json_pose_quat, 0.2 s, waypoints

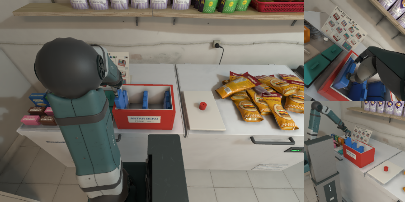R 137 -491 288, 9 0 -100, 0 -100 0, 21, tips 14 22 124, 14 71 126, 6 45 62. Base. Head -90 48. Camera -60 94 865, 0 -67 -74, -100 0 0
{"arm": {"position": [0.137, -0.491, 0.288], "rotation": [0.001, -0.999, 0.002, -0.045], "gripper": 0.021, "thumb": [0.014, 0.022, 0.124], "index": [0.014, 0.071, 0.126], "middle": [0.006, 0.045, 0.062]}, "base": [0.000, 0.000, 0.000], "head": [-1.570, 0.839]}

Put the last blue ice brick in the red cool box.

{"arm": {"position": [0.136, -0.491, 0.256], "rotation": [0.001, -0.999, 0.002, -0.044], "gripper": 0.006, "thumb": [0.017, 0.046, 0.117], "index": [0.018, 0.046, 0.118]}}
